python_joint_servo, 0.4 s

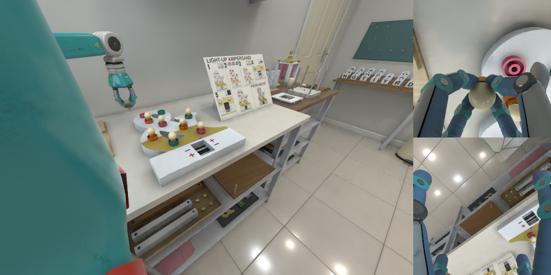R joints 99 16 -53 88 98 -109 5, 351 47 383, 0 0 -100, 0 100 0, 126, tips 0 -73 123, 72 0 123, 0 72 123, -72 0 123. L joints -21 67 27 81 -112 92 14, 220 723 103, 0 2 -100, 78 63 1, 14, tips 0 14 121, 14 0 121, 0 -13 121, -14 0 121. Torso joints 526. Base. Head 52 34. Camera 131 69 318, 51 65 -57, 78 -62 0
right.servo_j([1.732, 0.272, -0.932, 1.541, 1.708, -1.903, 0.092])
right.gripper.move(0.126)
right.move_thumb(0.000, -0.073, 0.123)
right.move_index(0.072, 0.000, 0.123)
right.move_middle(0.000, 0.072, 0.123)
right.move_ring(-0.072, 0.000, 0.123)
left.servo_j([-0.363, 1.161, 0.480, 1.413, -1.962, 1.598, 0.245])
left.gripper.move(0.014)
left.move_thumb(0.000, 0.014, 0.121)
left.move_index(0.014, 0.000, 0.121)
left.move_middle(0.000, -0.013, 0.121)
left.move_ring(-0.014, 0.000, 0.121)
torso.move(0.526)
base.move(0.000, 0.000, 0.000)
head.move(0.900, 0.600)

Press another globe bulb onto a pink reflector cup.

right.servo_j([1.732, 0.272, -0.931, 1.542, 1.708, -1.903, 0.093])
left.servo_j([-0.189, 1.172, 0.332, 1.350, -1.984, 1.593, 0.296])
left.gripper.move(0.000)
left.move_thumb(0.000, -0.003, 0.111)
left.move_index(-0.010, 0.000, 0.105)
left.move_middle(0.000, 0.012, 0.105)
left.move_ring(0.012, 0.000, 0.105)
head.move(0.898, 0.597)
